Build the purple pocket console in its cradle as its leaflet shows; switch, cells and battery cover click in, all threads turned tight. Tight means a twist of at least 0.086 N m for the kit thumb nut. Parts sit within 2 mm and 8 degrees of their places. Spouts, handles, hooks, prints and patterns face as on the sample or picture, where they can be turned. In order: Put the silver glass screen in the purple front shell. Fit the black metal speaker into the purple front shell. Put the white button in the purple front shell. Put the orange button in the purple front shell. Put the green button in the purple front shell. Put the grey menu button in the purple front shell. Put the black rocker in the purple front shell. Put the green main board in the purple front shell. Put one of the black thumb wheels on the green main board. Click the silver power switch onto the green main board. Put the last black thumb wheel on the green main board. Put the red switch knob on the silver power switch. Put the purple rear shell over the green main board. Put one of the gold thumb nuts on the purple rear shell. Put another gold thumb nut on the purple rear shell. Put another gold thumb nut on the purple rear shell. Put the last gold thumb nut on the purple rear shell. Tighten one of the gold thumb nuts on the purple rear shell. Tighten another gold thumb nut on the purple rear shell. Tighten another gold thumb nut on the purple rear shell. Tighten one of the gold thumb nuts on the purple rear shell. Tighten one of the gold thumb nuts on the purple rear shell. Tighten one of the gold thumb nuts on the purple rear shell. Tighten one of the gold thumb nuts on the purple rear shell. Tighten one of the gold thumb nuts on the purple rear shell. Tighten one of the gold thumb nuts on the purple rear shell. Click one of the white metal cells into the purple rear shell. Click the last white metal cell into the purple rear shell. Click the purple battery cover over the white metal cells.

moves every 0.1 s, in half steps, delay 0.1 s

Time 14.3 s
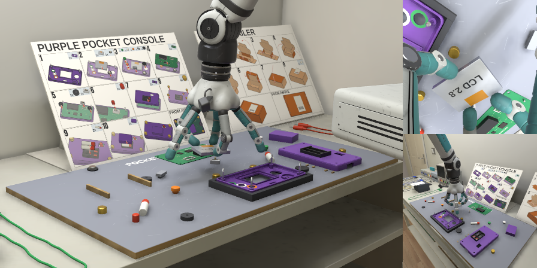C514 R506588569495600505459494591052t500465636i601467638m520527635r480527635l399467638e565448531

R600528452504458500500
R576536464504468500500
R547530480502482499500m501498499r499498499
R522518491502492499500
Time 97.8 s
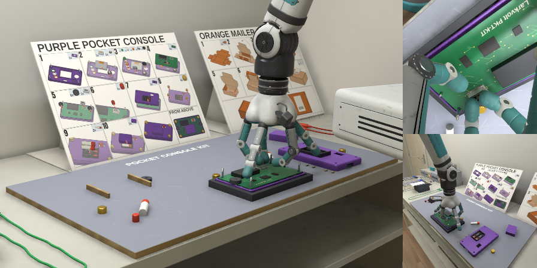C514 R537594564500600500429500570023t500483633i611464631m510518637r491518637l387464629e575443533

R503496501m501502501r499503501
Rm501500499r500502499
Rm500497497r499497497
Rm499495495r499494495
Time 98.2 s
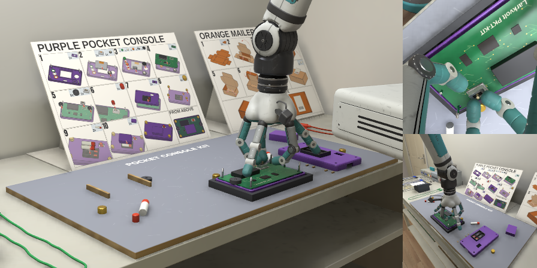C514 R537594564500600500429500570027t500482633i611464631m511520638r491521638l387464629e575442532

R502498499t500498500m500497496r498495496
R499494498500502500500t500495500m502501497r497500497
R489488497500508500500t500491500m505505498r495505498
R476478496500514500500t500489500m506508499r494508499
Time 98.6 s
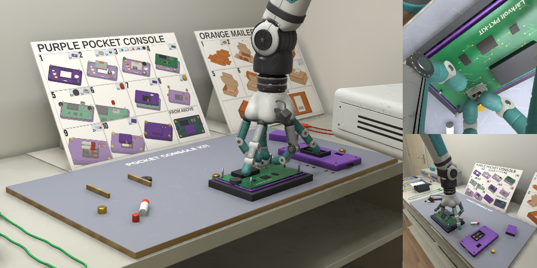C514 R536593564500600500429500571023t500481633i611464631m511516633r489516633l387464629e575442532

R458472493500524500500t500489502m507509502r493509502
R443472491500534500500t500489506m507510506r493510506
R430478490500540500500t500491508m507510510r493510510
R424486488500546500500t500491510m507510512r493510512
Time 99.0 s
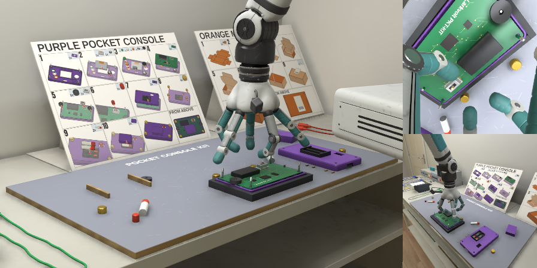C514 R525588563501600500446500584052t500466637i612464630m520527636r480527636l387464629e574442529

R420492489501550502500t500493508r495507509
R419496487499552503500
R417498488499552503500m501501501
R419498487500552500500
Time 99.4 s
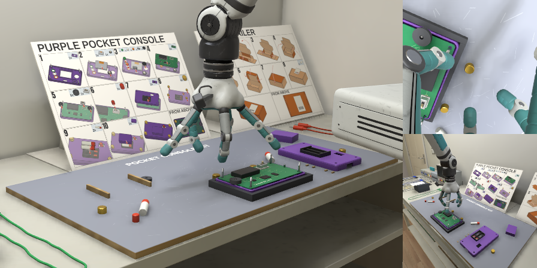C514 R507587560500600500481500598072t500457646i612464630m526536647r474536647l387464629e566446528

R419498487500552500500t500498501
R419500487501554502500
R423506490501554502500t500499500
R427514489499550503500
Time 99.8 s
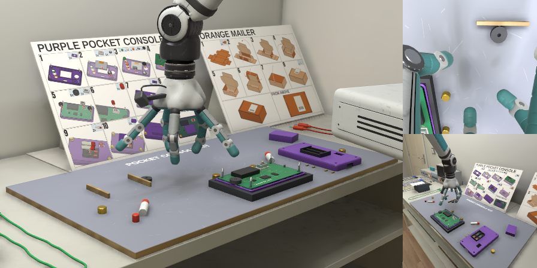C514 R489587558501600500521500598073t500455647i612464630m526536646r474536647l387464629e557452527

R438522492499542503500
R454528494501532502500
R471524495500522500500
R486516497498512501500
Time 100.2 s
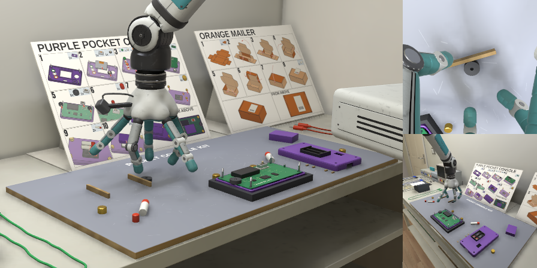C514 R476592556501600500548500588073t500456646i612464630m526536646r474536647l387464629e548461527

R496506498
R500500500501502502500
hold
hold
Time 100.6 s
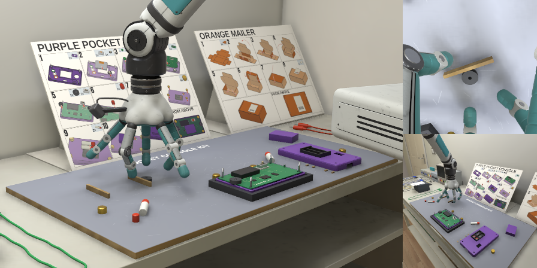C514 R475594556500600500551500586073t500456646i612464630m526536646r474536647l387464629e546464528

R508498505
R514498515
R522498531
R528500541
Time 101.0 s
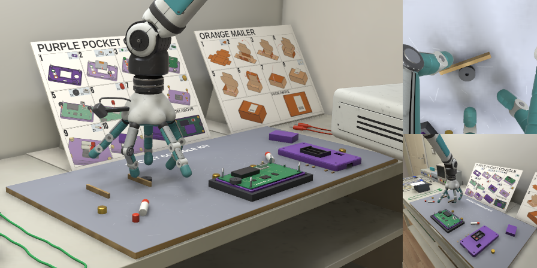C514 R476594557500600500551500586073t500456646i612464630m526536646r474536647l387464629e547464528

R526506533
R517510520
R507508507
R504502502
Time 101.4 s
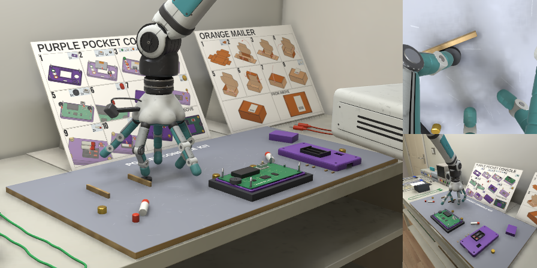C514 R480596565500600500551500586073t500456646i612464630m526536646r474536647l387464629e548464532

hold
hold
R502502499
R502506499
R502506499
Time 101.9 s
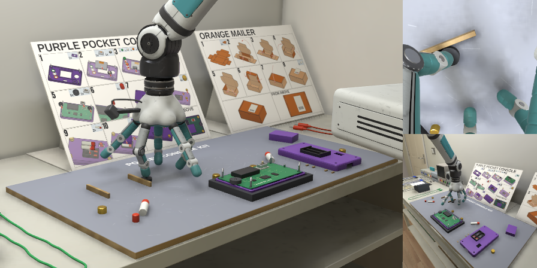C514 R480596565500600500551500586073t500456646i612464630m526536646r474536647l387464629e548464532

hold
R504502502
R504500507
R504500514
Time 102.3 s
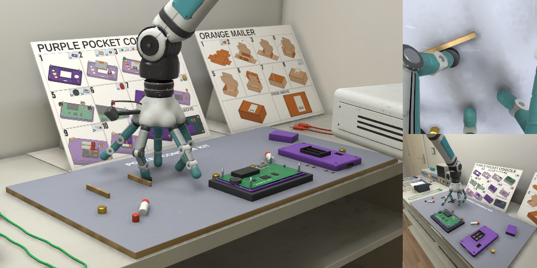C514 R480597565500600500551500586073t500456646i612464630m526536646r474536647l387464629e548465533

R503500520t500499501
R504500521
R503500520
R502502515
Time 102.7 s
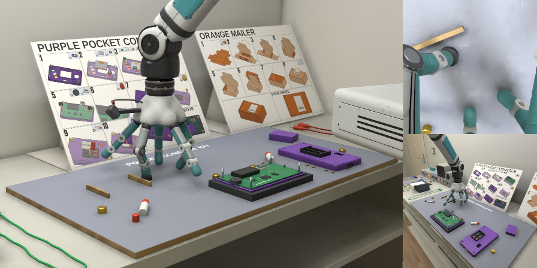C514 R480597568500600499551501586073t500455647i612464630m526536646r474536647l387464629e548466535

R504502510
R505498504t500501500
R503494501502498499500
R502488499
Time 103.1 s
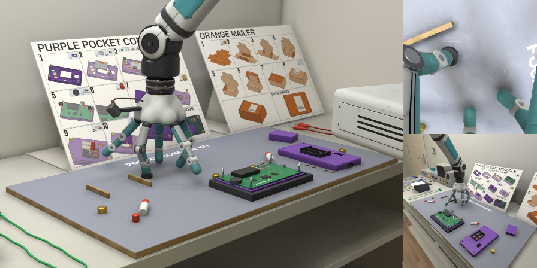C514 R480597571500600499551501586073t500455647i612464630m526536646r474536647l387464629e548466536

R502482499
R503482498
R503486498
hold
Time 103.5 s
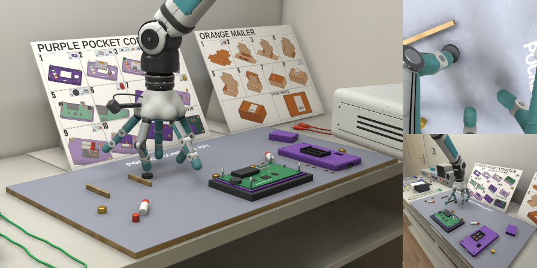C514 R480594571500600500551500586073t500455647i612464630m526536646r474536647l387464629e549465535

hold
hold
R502498499500498500500t500504496i501500499m498497497r502497496
R501498497500492500500t500508492m496494493r504494492
R499498494501480502500t500510488m495492489r506492488
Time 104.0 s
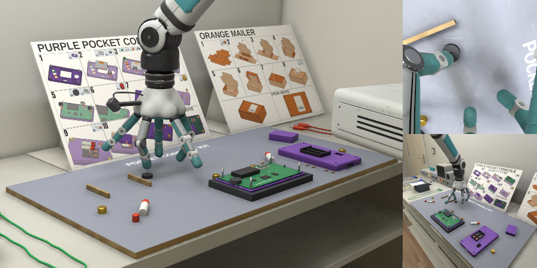C514 R480594571500600500550500587071t500457646i612464630m526535646r475535646l387464629e549464535

R496498490501466502500t500510489i502499498m494492489r506491489
R495496484500448500500t500510493m494492492r506491493
R493498481500432500500t500507497m494492496r506492497
R490498480500424500500m498497499r502497499
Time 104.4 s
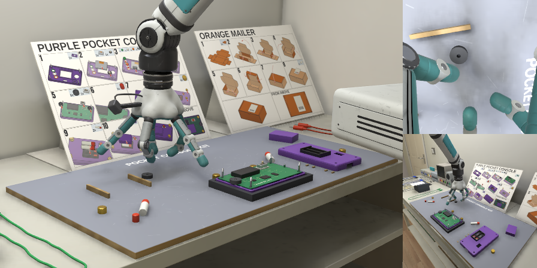C514 R479594569500600500527500596046t500469633i611464631m519525634r482525633l387464629e549464534

R489498479500422500500t500503500m498497500r502497500
R489498479500424500500t500503500m498498500
R492498479500428500500t500493503i499500500m499498499r501498499l502500502
R494504483500442500500t500492502i500500499m499499500r501499500l500499500
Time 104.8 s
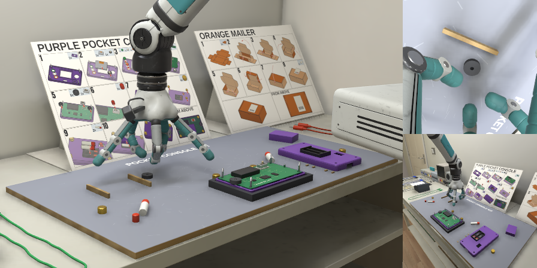C514 R476594565500600500470500595035t500475633i612463630m515521633r485520633l387464629e547465532

R494510487500456500500t500497499l500500499
R497514492500474500500t500505498
R501510497500488500500t500504498
R502506499t500503500
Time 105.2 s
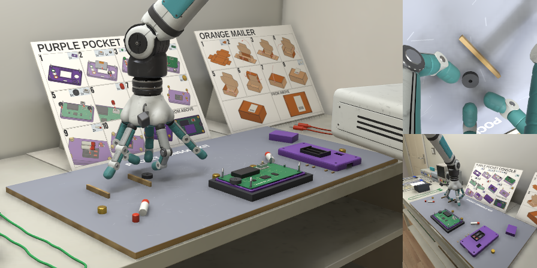C514 R475596562500600500439500580036t500470633i609465633m514520633r486519633l389464631e546466531

Rt500501500l497499497
Rt500502499i503499497m499499499r501499499l498499498
Rt500502500i504499496m500499500r500500499l496499496
Rt500501500r500499500
R503508501t500501500i503499498m499499500r500499500l498499498
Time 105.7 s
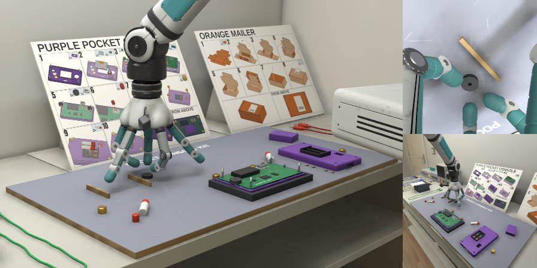C514 R475597562500600500438500579033t500474632i608465633m514519632r486519632l391465633e545467531

R503520501t500501500m500500501r500500501l498499498
R503524501i504499496m500501500r500501500
R503520501499498503500i503499497m500501500l496499496
hold
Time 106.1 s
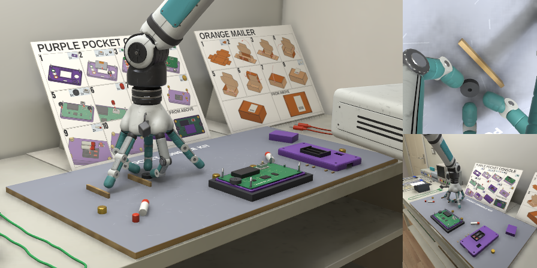C514 R475601562500600500438500579032t500475632i610464631m514519633r486519633l391465633e544469531

R502500499500500500500
Rl497499498
Rl496499496
Rt500502500m500498500r501499500
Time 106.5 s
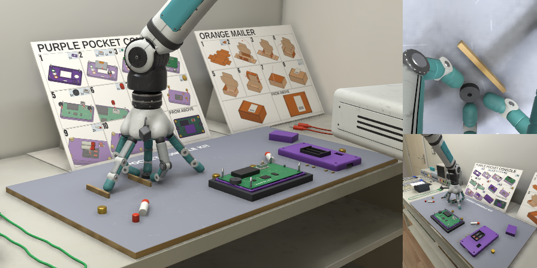C514 R475603562500600500438500578032t500476632i612463629m514520632r486519632l391465633e543470532

Rt500505500m498496500r503496500
hold
R504498500t500504500m497496500r503496500
Rt500504500m497496500r503496500
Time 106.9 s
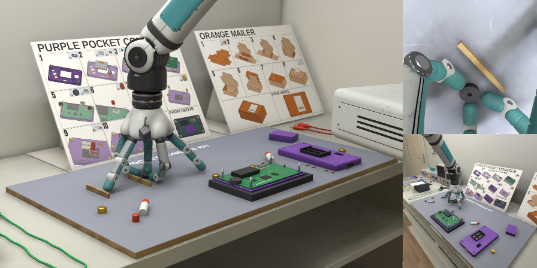C514 R475602562500600500438500578025t500479632i612463629m513517632r488517632l387464629e543470532

Rt500504500m497496500r503496500
R502498499t500504500m497496500r503496500
Rt500501499m499499499r500499499l500500501
Rt500502498i496501504m499499498r501498498l504501503
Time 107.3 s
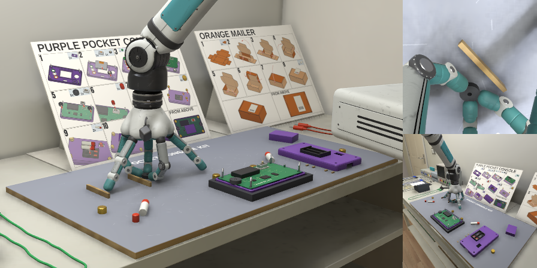C514 R475602562500600500438500578018t500483633i612463629m510514633r490514633l387464629e544470532

Ri494502505l506502505
Ri494502505r501499498l506502505
R502492499i495502504l502501502
R504482500i494502505r501499499l501500501
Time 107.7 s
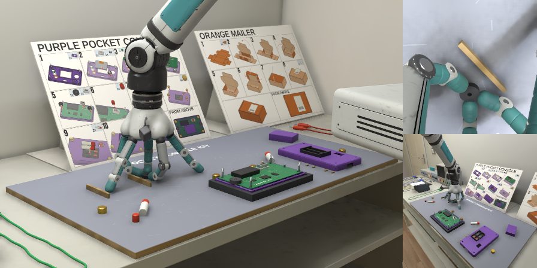C514 R475602562500600500438500578018t500483632i608465633m510514632r490514632l393465634e543470532

R517464501501506502500
R537446503501512502500
R570440506498522501500
R601448510498532501500
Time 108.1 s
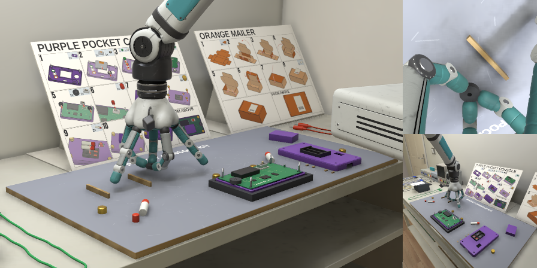C514 R478596562500600501441499581018t500483632i603467638m510514632r490514632l394466636e548464531

R621466512500540500500i501500499
R628484512499544498500
R630496511499548498500
R630498511499548498500i498500501
